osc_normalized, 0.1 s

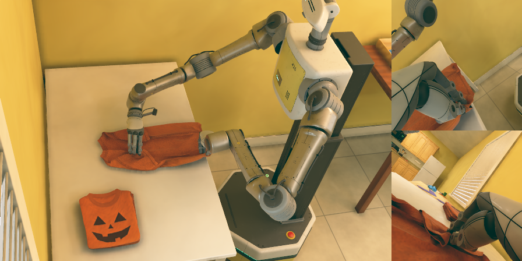R 708 10 816, 11 62 -78, 14 76 63, 0, tips 17 43 135, 27 54 136, 5 50 133, -11 51 132. L 419 60 839, 0 -7 -100, 3 100 -7, 0, tips 17 -43 134, 26 -54 136, 5 -52 135, -11 -51 131. Base. Camera 932 1303 2365, -23 -65 -72, -97 21 12

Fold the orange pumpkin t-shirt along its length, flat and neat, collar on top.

[0.007, 0.014, 0.064, -0.043, 0.008, -0.020, 1.00, 0.000, 0.000, 0.000, 0.000, 0.000, 0.000, 0.000, 0.000, 0.000, 0.000, 0.000, 0.000, 0.000, 0.000, 0.000, 0.000, 0.000, 0.000, 0.99, 0.000, 0.000, 0.000, 0.000, 0.000, 0.000, 0.000, 0.000, 0.000, 0.000, 0.000, 0.000, 0.000, 0.000, 0.000]
